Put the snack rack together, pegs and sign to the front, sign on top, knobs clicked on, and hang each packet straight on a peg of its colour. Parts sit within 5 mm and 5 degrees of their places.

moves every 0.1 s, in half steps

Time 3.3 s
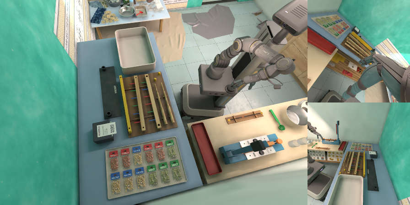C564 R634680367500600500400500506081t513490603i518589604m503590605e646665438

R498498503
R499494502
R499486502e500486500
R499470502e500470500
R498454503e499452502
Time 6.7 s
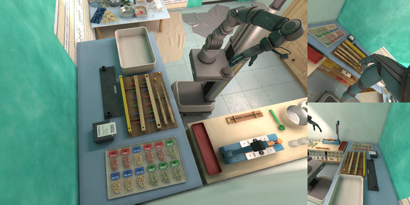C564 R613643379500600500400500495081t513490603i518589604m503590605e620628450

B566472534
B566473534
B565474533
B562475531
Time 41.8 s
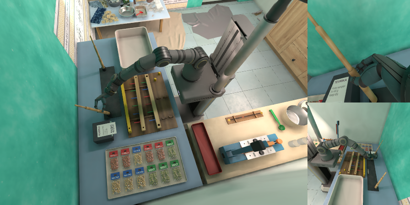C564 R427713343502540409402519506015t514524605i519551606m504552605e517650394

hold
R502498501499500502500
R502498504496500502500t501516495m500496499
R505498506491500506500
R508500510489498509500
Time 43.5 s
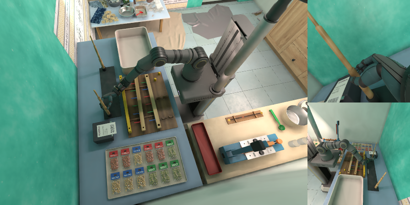C564 R433718349496516401400498503015t514524604i519551606m504552606e513656400

R500514500t500504499i500497499m500499500
Rt500499500i500501500m500501500
Rt500499500i500501500m500501500
Rt500498500i500502500m500502500
Rt500498500i500502500m500503500
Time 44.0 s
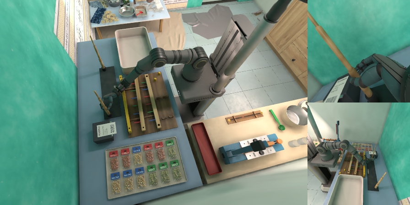C564 R433719349496515401400498503019t514522605i519553606m504553606e513658400

Rt500495500i500507500m500506500
Rt500494500i500509500m500508500
Rt499497500i499506500
hold
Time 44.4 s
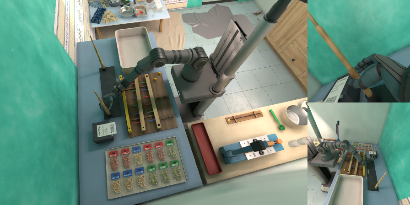C564 R433719349496515401400498503032t513517605i518561606m504561606e513658400

Ri499500499m500501499
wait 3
R502498511
R501496523
R504492544501502498500e500486510
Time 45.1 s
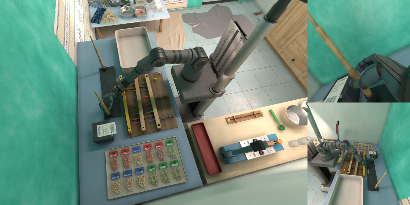C564 R433719350496515401400498503032t513517605i518561605m504562605e513657400

R508490559501504496500t500499500i500501500m500501500e504476512
R522490561503516485500
R539492553506528473500
R556496538511544459500
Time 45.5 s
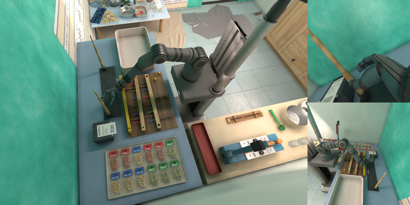C564 R435718359490517402401504510033t513516605i518562605m504563605e515651402

R571498527516554448500
R581502516518560442500
R586502515518562437500
R588504514518564437500
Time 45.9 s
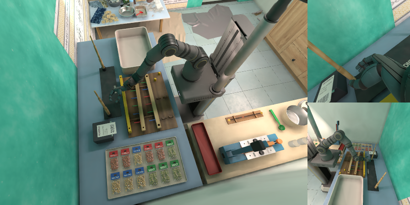C564 R446718364468532411414529541034t513516605i518562605m504563605e526632398

R586504512518564437500
R586506512517566436500
R584506511515566435500
R584506509512566436500
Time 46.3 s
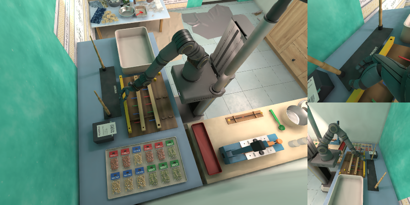C564 R459720367453554430448547571034t513516605i518562605m504563605e542622390

R580504503511566437500e608518384
R577500501512568440500e591532398
R574500505513570441500
R574502509515572442500
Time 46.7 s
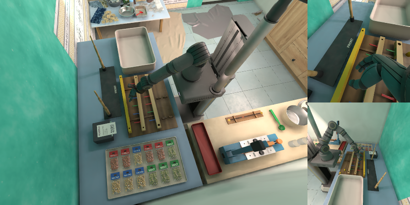C564 R472722369454574451495553585034t513516605i518562605m504563605e557625374

R574506509512572443500
R573510511511572445500
R573514511509572444500
R571516512509572444500
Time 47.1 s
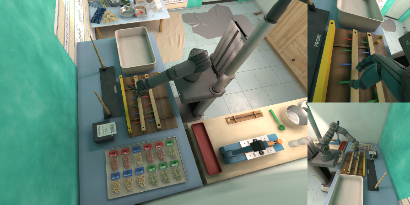C564 R484724372464589473544542580034t513516605i518562605m504563605e557630368

R571516512509572444500
R571518512509574444500
R570518514508574445500
R568518514507572447500
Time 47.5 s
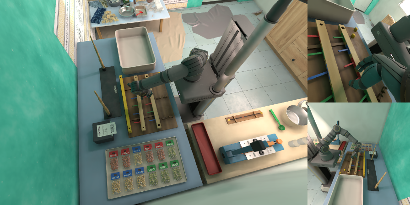C564 R496727374485598489581519555034t513516605i518562605m504563605e550635367

R563518514506568448500
R550514512505554457500
R537510510504538469500
R521506505502522482500
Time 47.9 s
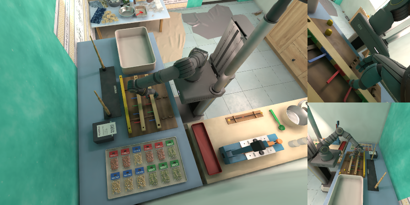C564 R506730376507600494596495526034t513516605i518562605m504563605e542640368

hold
hold
R501500503
hold
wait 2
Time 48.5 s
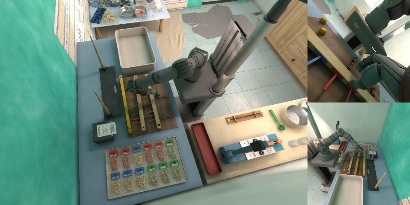C564 R507731377510599494597491522034t513516605i518562605m504563605e541641369

R499506502
R498516503
R499528504
R499538504
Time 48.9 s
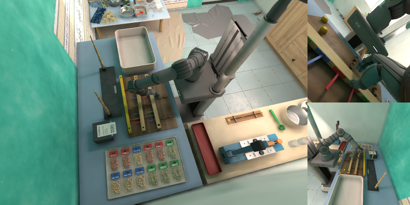C564 R507733377510599494597491522034t513516605i518562605m504563605e540642368

R499540504497500501500
R499536504
R499526504
R501518503
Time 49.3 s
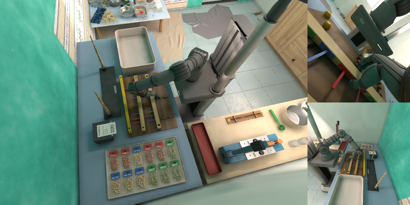C564 R507739377510599493597492522034t513516605i518562605m504563605e539645368

hold
hold
hold
Rt500504500i500498500m500498500
Rt500506500i500496500m500495500
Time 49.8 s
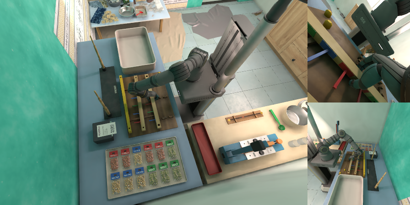C564 R507740377510599493597492522033t513517605i518562605m504563605e538646368

Ri500496500
Rt500505500i500496500m500495500
Rt500500499i500496500m500495500
Ri500498500m499500500
